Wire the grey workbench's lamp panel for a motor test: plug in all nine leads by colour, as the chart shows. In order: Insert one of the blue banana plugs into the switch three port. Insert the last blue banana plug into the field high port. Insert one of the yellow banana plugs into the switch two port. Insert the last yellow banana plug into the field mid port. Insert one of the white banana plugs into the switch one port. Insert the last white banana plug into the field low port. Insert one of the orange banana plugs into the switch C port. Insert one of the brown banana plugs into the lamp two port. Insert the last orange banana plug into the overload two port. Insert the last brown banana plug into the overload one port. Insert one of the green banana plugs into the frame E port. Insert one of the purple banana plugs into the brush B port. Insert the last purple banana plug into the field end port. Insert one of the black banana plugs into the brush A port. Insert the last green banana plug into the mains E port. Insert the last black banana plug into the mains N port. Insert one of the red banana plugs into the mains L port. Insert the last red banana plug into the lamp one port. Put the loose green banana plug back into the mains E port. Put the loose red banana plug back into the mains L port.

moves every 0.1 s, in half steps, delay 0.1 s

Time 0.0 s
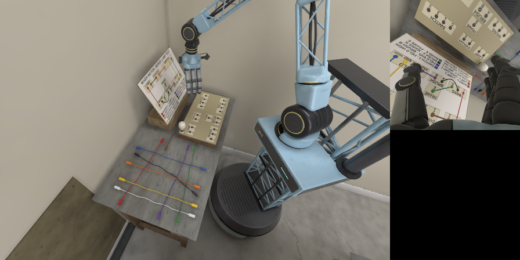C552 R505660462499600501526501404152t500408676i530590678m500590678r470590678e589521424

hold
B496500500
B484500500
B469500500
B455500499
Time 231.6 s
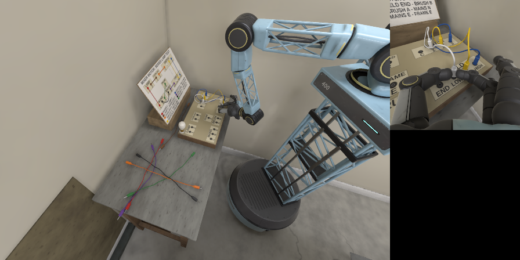C552 R564714473448544574581499558007t500482658i530595676m500512660r470595676e556576440

R490490511t500496500i500502499m500504500r500502499
Rt500498500i500515492m500505500r500515492
Rt500499500i500517491r500517491
R500498500t500501500i500516490r500516490
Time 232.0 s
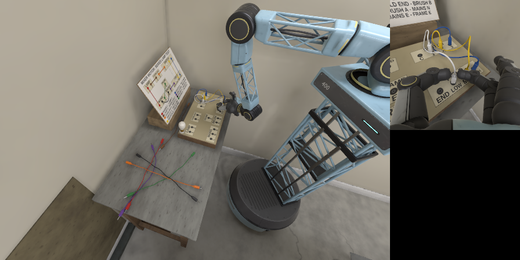C552 R562712475451547574582495557013t500479658i530602672m500516660r470603672e556572440

Ri500515490r500515490
Ri500513490r500513490
Ri500510492
Rr500504496
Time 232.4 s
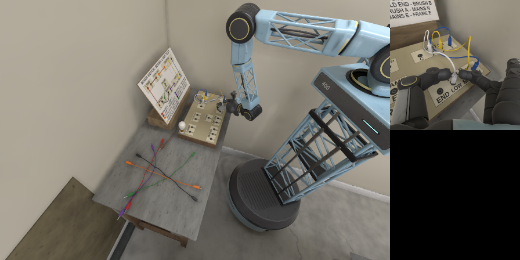C552 R562712475451547574582495557014t500480658i530621660m500517660r470622660e556572440

Rt500502500i500504496m500498500
Rt500505500m500495500
hold
Rt500504500m500495500
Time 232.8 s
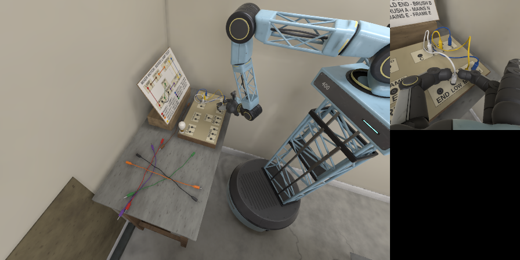C552 R562712475451547574582495557007t500483658i530620661m500514660r470620661e556572440

Rt500504500m500495500
Rm500495500
Rt500504500m500495500
Rt500502499i500504496m500495498r500504496
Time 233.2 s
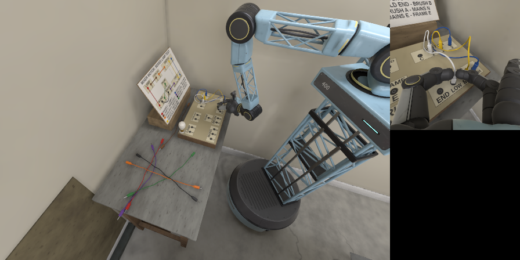C552 R562712475451547574582495557001t500486658i530620661m500510661r470620661e556572440

Rt500507496i500501499m500488493r500501499
Rt500512493i500497502m500481488r500497502
Rt500513492i500495504m500479486r500494504
R501500498i500494504r500494505
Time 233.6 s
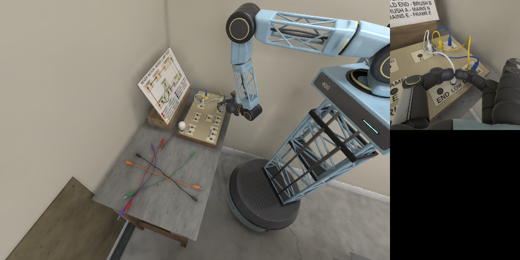C552 R562712475451547574582495557000t500487658i530614666m500508660r470613667e556572440

R501502498i500496503r500497502
R500506500t500513492m500479486r500499501
R500510500t500512493i500499500m500481488r500498501
R500514500t500513492m500479486r500496502
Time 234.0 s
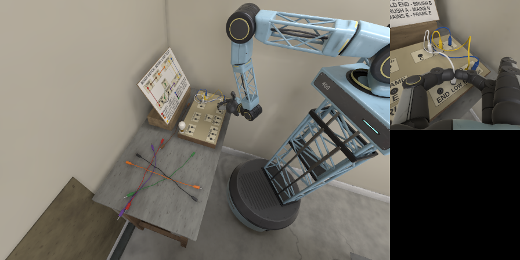C552 R562712475451547574582496557000t500488657i530608670m500508659r470609669e556572440

R500518500r500497502
R500520500i500503498r500496503
R501520498r500495503
Rr500499501
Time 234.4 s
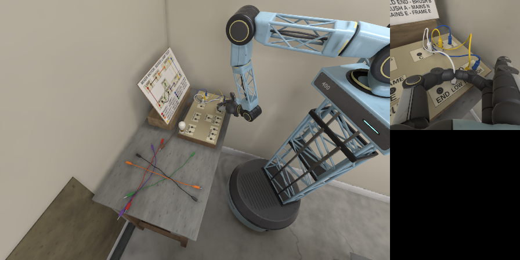C552 R562714475451546574582496557000t500488657i530603673m500508659r470605672e556574440

Rr500502498
Rr500502499
hold
Rr500498501
